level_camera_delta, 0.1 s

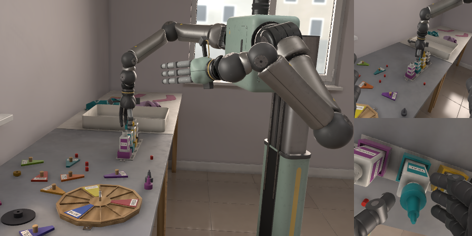R -221 447 1724, 0 100 1, -35 0 94, 43, tips 0 -31 145, 23 29 146, 0 30 147, -23 29 147. L 33 123 1157, -50 16 85, 86 -4 51, 126, tips 0 76 145, 23 -74 147, 0 -74 147, -23 -74 147. Base. Camera 585, 1 23 97, 100 -4 0

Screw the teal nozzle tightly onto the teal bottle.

R500500500500501500491t500506500i500500500m500491500r500500500 L500500500500500500500 B500500500
